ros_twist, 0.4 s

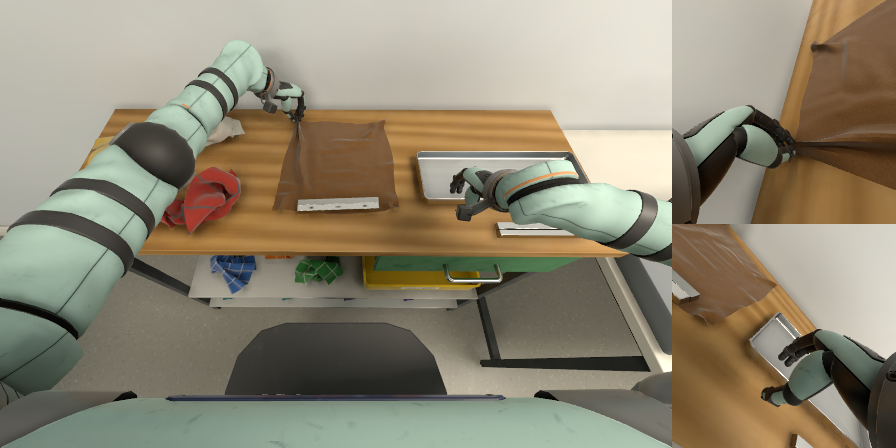R 417 -251 905, 3 0 -100, 100 -1 3, 44, tips 13 11 104, 18 67 105, 3 68 106. L 703 105 871, 2 -2 -100, -70 72 -3, 0, tips 12 -36 103, 18 -47 105, 3 -46 104. Base. Head 0 55. Camera 126 -2 1354, 47 0 -88, 0 -100 0

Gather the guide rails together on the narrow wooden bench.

right_twist: {linear: {x: -0.029, y: -0.129, z: -0.007}, angular: {x: 0.00, y: 0.00, z: 0.00}}
right_gripper: {position: 0.044}
right_thumb: {thumb_x: 0.000, thumb_y: 0.000, thumb_z: 0.000}
right_index: {index_x: 0.000, index_y: 0.000, index_z: 0.000}
right_middle: {middle_x: 0.000, middle_y: 0.000, middle_z: 0.000}
left_twist: {linear: {x: -0.001, y: -0.001, z: 0.000}, angular: {x: 0.00, y: 0.00, z: 0.00}}
left_gripper: {position: 0.000}
left_thumb: {thumb_x: 0.000, thumb_y: 0.000, thumb_z: 0.000}
left_index: {index_x: 0.000, index_y: 0.000, index_z: 0.000}
left_middle: {middle_x: 0.000, middle_y: 0.000, middle_z: 0.000}
cmd_vel: {linear: {x: 0.000, y: 0.000}, angular: {z: 0.000}}
head: {pan: 0.00, tilt: 0.00}
